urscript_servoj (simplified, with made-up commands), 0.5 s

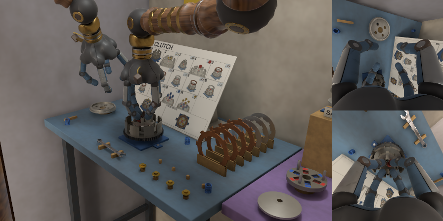R joints -7 60 -82 62 60 -83 -5, 653 211 916, 0 -1 -100, 28 96 -1, 26, tips 0 -23 178, 23 0 178, 0 22 179, -23 0 179. L joints 56 94 -130 106 44 -44 -65, 723 411 980, 46 11 -88, 69 58 43, 77, tips 0 48 179, 48 0 179, 0 -49 179, -49 0 179. Torso joints 516. Base. Camera -146 -354 1307, 80 48 -36, 52 -86 1
right: servoj([-0.1148, 1.0501, -1.4333, 1.0813, 1.0406, -1.4423, -0.0889])
right: rq_move(222)
right: set_thumb([0.000, -0.023, 0.178])
right: set_index([0.023, 0.000, 0.178])
right: set_middle([0.000, 0.022, 0.179])
right: set_ring([-0.023, 0.000, 0.179])
left: servoj([0.9742, 1.6473, -2.2707, 1.8440, 0.7735, -0.7724, -1.1424])
left: rq_move(154)
left: set_thumb([0.000, 0.048, 0.179])
left: set_index([0.048, 0.000, 0.179])
left: set_middle([0.000, -0.049, 0.179])
left: set_ring([-0.049, 0.000, 0.179])
set_torso([0.516])
set_base([0.000, 0.000, 0.0000])

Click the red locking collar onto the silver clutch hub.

right: servoj([-0.1250, 1.0381, -1.4328, 1.0545, 1.0332, -1.4235, -0.1008])
right: rq_move(221)
right: set_index([0.022, 0.000, 0.178])
right: set_middle([0.000, 0.022, 0.178])
right: set_ring([-0.023, 0.001, 0.179])
left: rq_move(155)
left: set_ring([-0.048, 0.000, 0.179])
set_base([0.000, 0.000, 0.0001])
